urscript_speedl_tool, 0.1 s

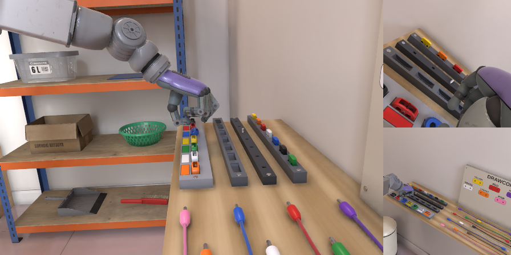R 2 177 633, 11 99 0, 99 -11 1, 7, tips 18 29 104, 18 66 105, 6 36 87, -8 31 78, -18 32 70. Base. Camera 212, -1 28 96, 100 5 0

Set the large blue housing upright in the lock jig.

speedl(in_tool([0.000, 0.000, 0.000, 0.00, 0.00, 0.00]), a=5)
rq_move(236)
set_thumb([0.000, 0.000, 0.000])
set_index([0.000, 0.000, 0.000])
set_middle([0.000, 0.000, 0.000])
set_ring([0.000, 0.000, 0.000])
set_little([0.000, 0.000, 0.000])
set_base([0.000, 0.000, 0.00])
